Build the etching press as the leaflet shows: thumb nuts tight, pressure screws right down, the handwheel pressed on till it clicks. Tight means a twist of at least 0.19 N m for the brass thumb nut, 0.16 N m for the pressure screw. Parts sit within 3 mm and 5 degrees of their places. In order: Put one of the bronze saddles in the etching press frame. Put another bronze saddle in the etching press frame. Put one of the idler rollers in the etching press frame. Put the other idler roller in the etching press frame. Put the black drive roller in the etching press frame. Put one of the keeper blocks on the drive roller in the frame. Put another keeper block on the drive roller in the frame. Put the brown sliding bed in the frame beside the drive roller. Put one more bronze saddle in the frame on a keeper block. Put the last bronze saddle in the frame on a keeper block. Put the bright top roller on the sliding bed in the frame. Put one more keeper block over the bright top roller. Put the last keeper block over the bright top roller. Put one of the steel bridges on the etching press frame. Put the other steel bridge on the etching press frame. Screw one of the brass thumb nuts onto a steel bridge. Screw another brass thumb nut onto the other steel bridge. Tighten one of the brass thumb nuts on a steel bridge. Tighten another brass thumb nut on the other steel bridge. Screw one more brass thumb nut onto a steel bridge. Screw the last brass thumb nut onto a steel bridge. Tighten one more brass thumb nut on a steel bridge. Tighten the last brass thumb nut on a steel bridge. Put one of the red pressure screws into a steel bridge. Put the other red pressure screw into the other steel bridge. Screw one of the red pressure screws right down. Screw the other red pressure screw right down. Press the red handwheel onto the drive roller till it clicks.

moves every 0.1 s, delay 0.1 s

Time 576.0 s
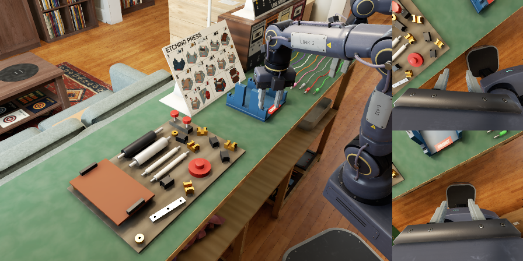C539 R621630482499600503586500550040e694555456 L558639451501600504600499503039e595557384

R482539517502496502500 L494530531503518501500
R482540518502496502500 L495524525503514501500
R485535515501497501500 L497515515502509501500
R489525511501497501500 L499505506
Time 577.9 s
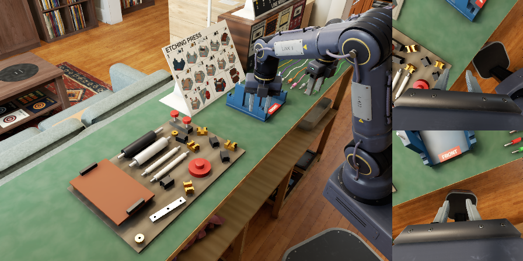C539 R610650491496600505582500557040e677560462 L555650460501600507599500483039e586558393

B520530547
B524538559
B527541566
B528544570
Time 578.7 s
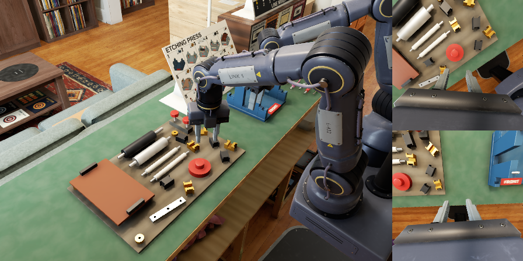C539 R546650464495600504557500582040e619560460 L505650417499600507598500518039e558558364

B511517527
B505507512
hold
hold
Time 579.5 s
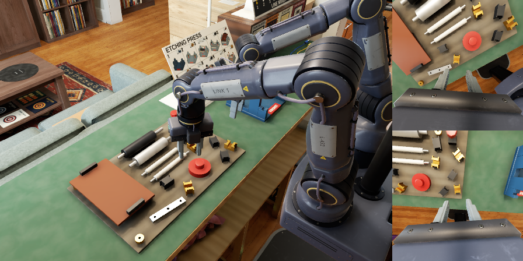C539 R536650457494600503552500585040e611560459 L498650407498600507597500524039e555558359

R502502500 L502501500
R501515500 L501514500
R500530501500499500500 L500530500
R499544501 L499544501
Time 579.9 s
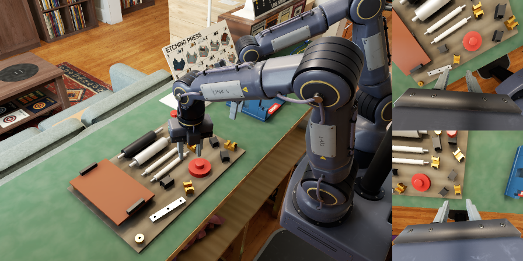C539 R536655457494600503552500586040e609562458 L498654407498600507597500524039e552559361

R499550501500499500500 L500551501
R499546500500499501500 L500546501
R500535500500498501500 L501534500
R501518500 L502517500
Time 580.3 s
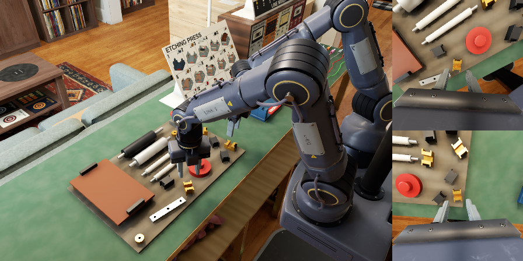C539 R535674458494600503550500586040e599567458 L497674408499600507597500524039e542563367

L502505500
R502499500
hold
R501501500500500500496 L501500500500499500496
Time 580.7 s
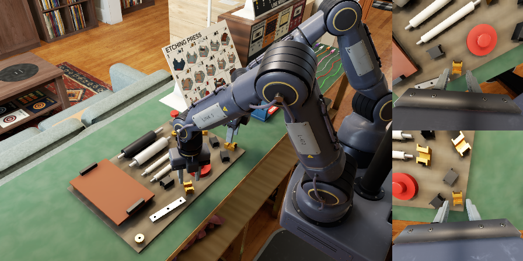C539 R535677457494600503549500587040e599568458 L497677408498600507597500524039e541563368

R501507500 L501506500
R502513500 L501512500
R502514500500501500506 L502515500500500500506
R502512500 L502513500
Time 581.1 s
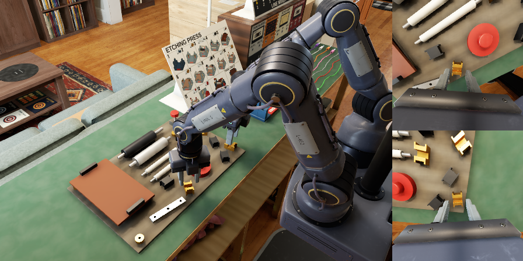C539 R535681457494600503550500587036e596570458 L497681408498600507597500525035e538565369

R501512501 L501511500
R501511501 L501510500
R501506500 L501506501
hold
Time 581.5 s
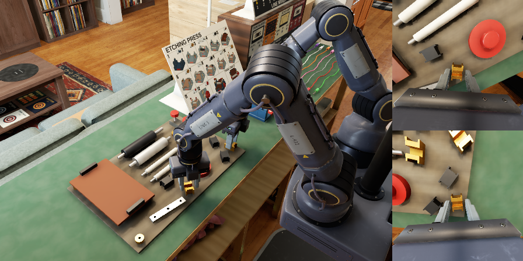C539 R535686458494600503550500586036e594572458 L497686408498600507597500525035e535567371

hold
R501499500500500501464 L501499500500500500464
R501500501
hold
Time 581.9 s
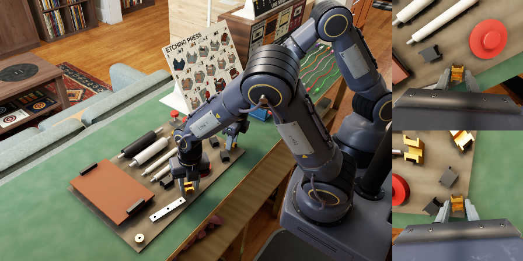C539 R535686457494600503550500586035e594572457 L497686408499600507597500525035e535567371

hold
hold
hold
hold
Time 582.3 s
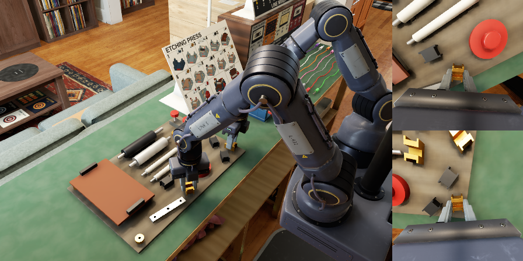C539 R535686458494600503550500586026e594572458 L497686408499600507597500525025e535567371

hold
R501487500 L502487500
R501474500 L502474500
R502463500 L501463500
R502456500 L501456501
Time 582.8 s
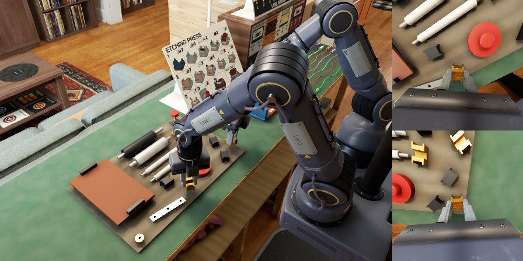C539 R535677458493600503550500586026e599568458 L497677408498600507597500525025e541563367

R501451500 L503452504
R501447501 L506452510500498500500
R503446505 L513461524500495500500
R507451511 L520473537500492500500
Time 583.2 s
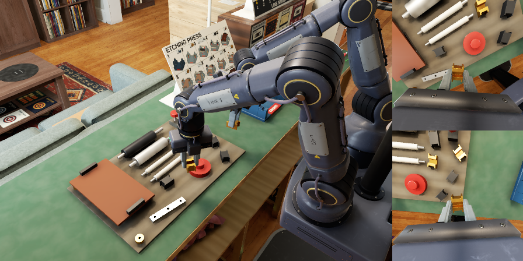C539 R535655458493600503550500587026e610561460 L500658413498600507596500528025e550559363

R514469527500502499500 L523485544499491500500
R520485542500503500500 L525491548500491500500
R524497548500503500500 L525494548500491500500
R525499548500503500500 L525494547500490500500
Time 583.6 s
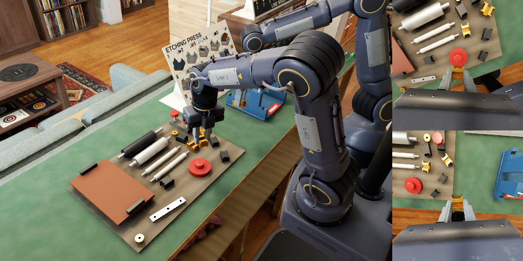C539 R543647474494600503553500585026e619558466 L509654432497600506591500541025e549559370

R525499548500503500500 L525494547500490500500
R525499549500504500500 L526494548501490500500
R524499548500504500500 L526494547501490500500
R524499548501503500500 L525494547500490500500
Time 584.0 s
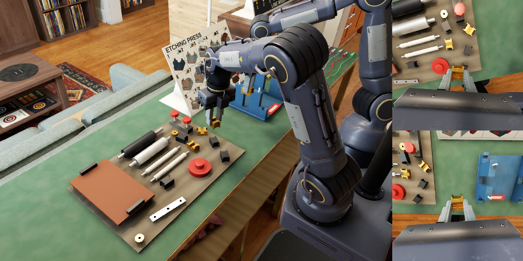C539 R553647495494600503557501582026e626558474 L520652453496600505584500554025e547560383

R524499549501503500500 L525494547500491500500
R525499549500503500500 L525494547501491500500
R525499549500504500500 L525494548501490500500
R523499546501504500500 L524494546500490500500
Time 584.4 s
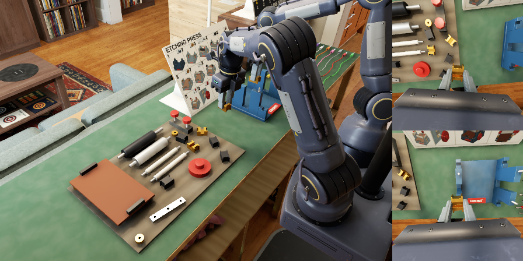C539 R563647516494600504561501579026e631558480 L530649474496600505575500566025e548563399

R519498538501503500500 L524494546500491500500
R515499529 L524495545501491501500
R508499515 L521495538501492501500
R503499504 L516496528501494500500
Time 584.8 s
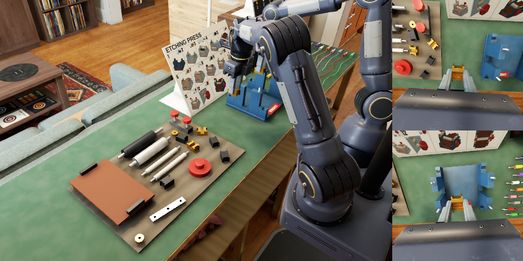C539 R569647530494600504563501577026e632559484 L540647493494600504566501575025e553568415

L508497513
R500498498500501500500
L500499499
R500499498
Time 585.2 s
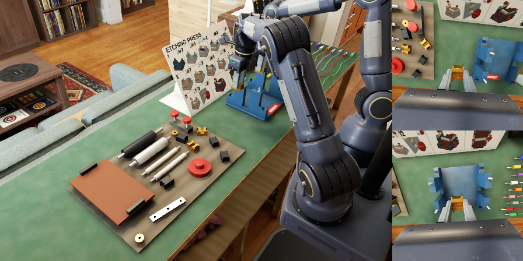C539 R569647529494600504564500577026e632559484 L542647497495600504564500577025e554570418

hold
hold
R500499498 L500498498
R499499497 L499498497
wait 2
